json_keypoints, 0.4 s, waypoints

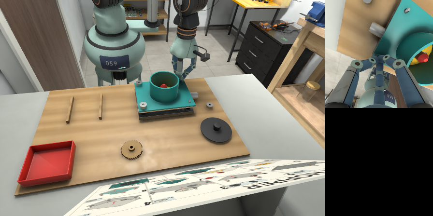R 375 264 81, 1 1 -100, 1 -100 -1, 0, tips 0 -8 147, 8 0 147, -4 5 146. Base. Camera 915 94 470, -69 14 -71, 15 99 5
{"arm": {"points": [373.1, 262.2, 201.2, 374.5, 273.7, 81.4, 374.8, 253.7, 81.1], "thumb": [0.0, -7.6, 146.6], "index": [7.8, 0.1, 146.5], "middle": [-3.8, 4.9, 146.5]}, "base": [0.0, 0.0, 0.000]}

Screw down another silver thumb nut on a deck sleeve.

{"arm": {"points": [373.8, 264.0, 188.2, 380.4, 272.7, 68.3, 368.5, 256.6, 68.2], "thumb": [0.0, -0.4, 143.0], "index": [-3.7, -2.5, 141.1], "middle": [5.8, -3.4, 141.3]}}
